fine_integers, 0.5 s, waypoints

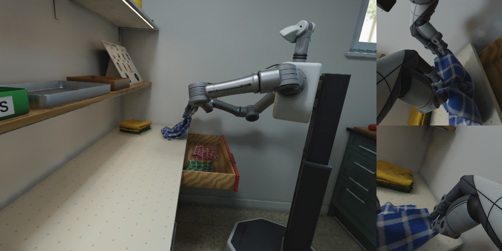R 774 -219 978, 35 18 -92, 92 -25 30, 0, tips 17 40 134, 24 55 136, 6 56 136, -11 51 132. L 710 -95 978, 43 7 -90, -60 76 -23, 0, tips 18 -43 133, 24 -59 135, 6 -60 135, -11 -56 131. Base. Camera 39 1241 1313, 43 -86 -26, -88 -46 7
77438,-21850,97753,23498,18723,5972,0,1674,3970,13433,2449,5537,13592,630,5628,13598,-1104,5126,13157,71009,-9459,97795,-9434,25259,-1195,0,1751,-4349,13264,2404,-5876,13463,611,-6011,13455,-1141,-5588,13126,0,0,0

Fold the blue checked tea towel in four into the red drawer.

73212,-24648,95220,23670,18845,5301,0,1781,5191,13092,2283,4724,13286,597,5077,13327,-1105,5115,13152,66797,-12343,95317,-9540,25700,-1262,0,1762,-4957,13053,2332,-5464,13290,607,-5833,13382,-1143,-5654,13126,-2,-4,1
